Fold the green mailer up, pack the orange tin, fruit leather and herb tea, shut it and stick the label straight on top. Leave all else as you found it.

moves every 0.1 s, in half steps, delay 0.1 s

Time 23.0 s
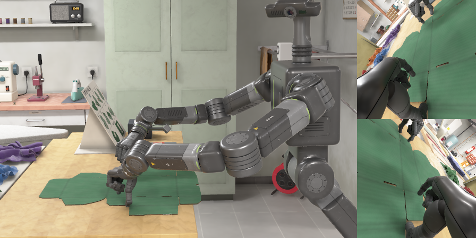C511 R454642751482597484463478410042t515507617i515585618m506544574r490540566l478539559e540599812 L457642668481597515542522412042t515493617i515415619m506456574r490460566l479461560e541590602

R499496504t501507499i500495499m500500499r500500499l501500499 L501500496t501493499i501505500m500500499r500500499l500500499
R494490505500498500500t501514498i501488498m500500497r500500497l501501498 L495492494500502500500t501486498i502513499m500500497r500500497l500500498
R493486504499492502500t501522496i502479495l501500497 L493486496499506502500t501477495i502522495l500500497
R494490505501486504500t501520496i502482496m500500497r500500497l501500497 L495488496499512504500t502479495i502519495m500500497r500500497l501500497
R498496501501482504500t503524494i502483495m500500497r500500497l500500498 L499496498499518504500t503476493i502517494m500500497r500500497
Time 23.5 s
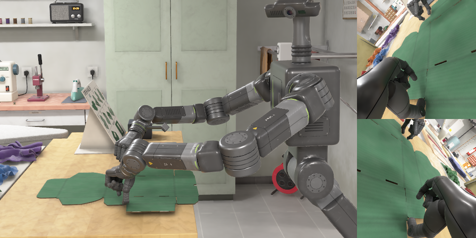C511 R453641753482597484466478408023t513517615i517568615m506544571r490540563l479539557e539599811 L456641666481597515540521411022t513482615i516433616m506456571r490460564l479461557e541590602

R499500498503478505500t503497497i499511499m500500503r500500502l500500502 L502502501499522504500t503502497i499488499m500500502r500500502l500500502
R499502496503476505500t503496492i498514496m500499503r500501504l500500502 L501504502497524503500t504505492i499484496m500500502r500500502
R499504498503476505500t504497491i499511496l500499502 L499504504496526505500t505504491i499488496m500499503
R498504506503476503500t502501492i500502496m500500502r500500502l500500502 L499504496496524505500i500498495m500500503r500500502l500500502
R500504508505476504500t501499498i501497498 L500506494496524505500t500496498i500498497l500500501
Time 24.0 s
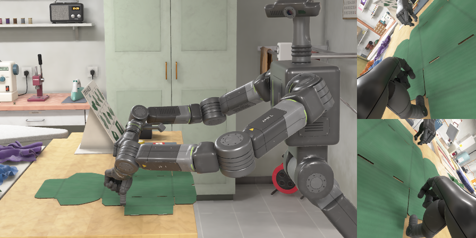C511 R452642753481597482486480403023t516519606i516573609m506543573r490541566l479539558e535598807 L455642666481597516520520404024t518480606i517426609m506456572r490460564l479461559e538591606

R500506506505476506500t500502501 L500506494494524505500t499497501i500502499
R501510504505480506500i501495500 L499510496497520503500i501505500
R501516502501486502500t500503501 L501514496498512501500i500505500
R501514502502494501500t500504500 L502516499t500497500i500504500
R502506501t500501500i500499499 Lt500497500i500502500
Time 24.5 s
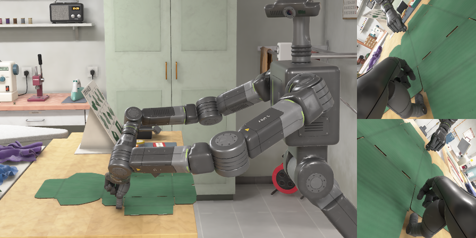C511 R452645755482597482503482402018t517522606i517568608m506543575r490540566l479539560e531597802 L455645665481597517504518402018t517477606i517431608m506457575r490460566l478461560e535592611

Rt500504499i500495498m500500498r500500498l500500499 Li501504499m500500499r500499499
R502498501500500500500t501502500i499500500m500501500r499500500l501500500 Lt501493498i502509497m500500497r500500498l501500498
Rt500503499i500497499m500500499r500500499l500500499 Lt501489496i502512495r500500497l501500497
Rt500500501i499502501m500500501r500500501l500500501 Lt500500501i499497501m500500501r500500501l500500501
Ri500502501 Lt500504502l500500502
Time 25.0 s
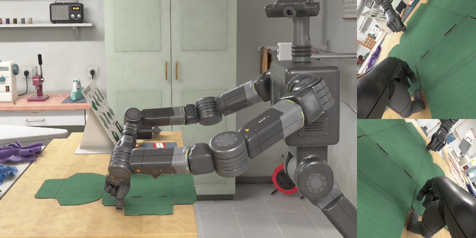C511 R451646755482597482503483402012t517527606i518565607m506544574r490540565l479539559e531597801 L455646664481597516504517402004t517468604i519441604m506457572r490460564l479461558e535592611

Lt500508503l500500502
R502500501i500501500 L502498501t500506502
L500500500
hold
Lt500503501
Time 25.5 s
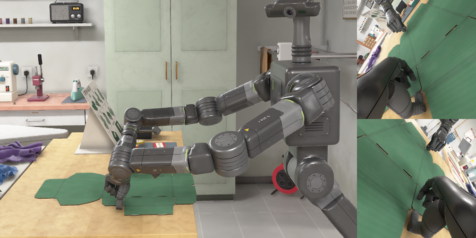C511 R452646755481597482503483402014t517526606i517568608m506543574r490540566l478539560e531597801 L455645665481597516504517402015t517474606i517432608m506457574r490460566l479461560e534592612

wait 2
R501500496504500501500 L501502504
R502502492508500500500t501500500 L501502511
R503502490510500501500 L502502515t499501501
R501502490510500501500 L501502517
R500502492510500501500 L501502517t500499501
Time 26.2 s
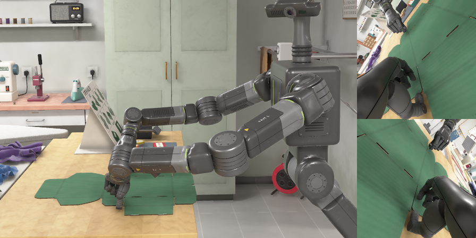C511 R452646754481597487503488401014t517526606i517568608m506543574r490540566l478539560e531596801 L454645666481597516504517402017t517476607i517432608m506457574r490460566l479461560e534592612

R502502492508500500500 L503500518502502501500
R502502492504500499500 L502494513510502501500t500498500
L503486511520502502500t500496499
Ri499501501 L502480509529500500500t500495498e507512498
R504502493500498500500t499502500 L503472509531500501500t500493497
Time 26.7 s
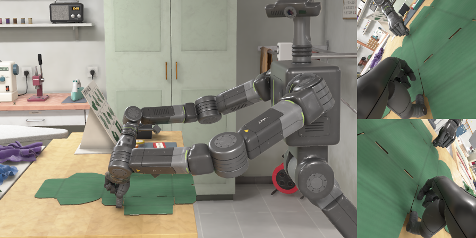C511 R451646754481598493503494400015t518525607i518567607m506543574r490540566l478539560e530595801 L454644668480596522504523403019t517479609i517432608m506457574r490460566l479461560e534594613

Ri499502502 L502464513535500502500t500492496
Rt499502499 L503456520537502501500t501492497
Rt499503499 L502454528535502500500
R502504494t499504498 L503456540531502501500
L502464551527500502500t502495499
